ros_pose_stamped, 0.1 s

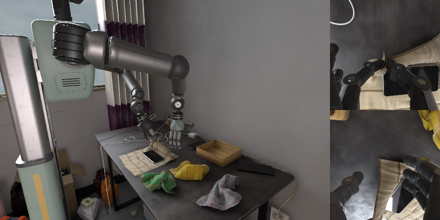R 545 -40 824, 0 0 -100, -78 -63 0, 64, tips 0 -45 145, 23 37 146, 0 37 146, -23 37 146. L 465 130 811, 39 -8 -92, 2 -100 10, 0, tips 0 9 147, 23 -78 145, 0 -7 148, -23 -78 145. Base. Camera 56 -873 1255, 43 87 -23, 89 -45 -4
right_pose: {position: {x: 0.5447, y: -0.0398, z: 0.8240}, orientation: {x: -0.902, y: 0.433, z: 0.002, w: 0.000}}
right_gripper: {position: 0.0639}
right_thumb: {thumb_x: 0.0000, thumb_y: -0.0446, thumb_z: 0.1449}
right_index: {index_x: 0.0230, index_y: 0.0371, index_z: 0.1465}
right_middle: {middle_x: 0.0000, middle_y: 0.0370, middle_z: 0.1464}
right_ring: {ring_x: -0.0230, ring_y: 0.0370, ring_z: 0.1465}
left_pose: {position: {x: 0.4650, y: 0.1296, z: 0.8105}, orientation: {x: 0.979, y: 0.018, z: 0.196, w: 0.046}}
left_gripper: {position: 0.0000}
left_thumb: {thumb_x: 0.0000, thumb_y: 0.0094, thumb_z: 0.1466}
left_index: {index_x: 0.0230, index_y: -0.0780, index_z: 0.1451}
left_middle: {middle_x: 0.0000, middle_y: -0.0074, middle_z: 0.1481}
left_ring: {ring_x: -0.0230, ring_y: -0.0780, ring_z: 0.1451}
base: {forward: 0.0000, left: 0.0000, turn_left: 0.000}

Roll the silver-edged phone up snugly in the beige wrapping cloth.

right_pose: {position: {x: 0.5437, y: -0.0397, z: 0.8231}, orientation: {x: -0.873, y: 0.488, z: 0.002, w: 0.000}}
right_gripper: {position: 0.0609}
right_thumb: {thumb_x: 0.0000, thumb_y: -0.0411, thumb_z: 0.1450}
right_index: {index_x: 0.0230, index_y: 0.0381, index_z: 0.1469}
right_middle: {middle_x: 0.0000, middle_y: 0.0380, middle_z: 0.1468}
right_ring: {ring_x: -0.0230, ring_y: 0.0380, ring_z: 0.1469}
left_pose: {position: {x: 0.4606, y: 0.1301, z: 0.8109}, orientation: {x: 0.977, y: 0.017, z: 0.208, w: 0.044}}
left_thumb: {thumb_x: 0.0000, thumb_y: -0.0083, thumb_z: 0.1385}
left_index: {index_x: 0.0230, index_y: -0.0779, index_z: 0.1452}
left_middle: {middle_x: 0.0000, middle_y: 0.0174, middle_z: 0.1346}
left_ring: {ring_x: -0.0230, ring_y: -0.0779, ring_z: 0.1452}
base: {forward: 0.0000, left: 0.0001, turn_left: 0.000}
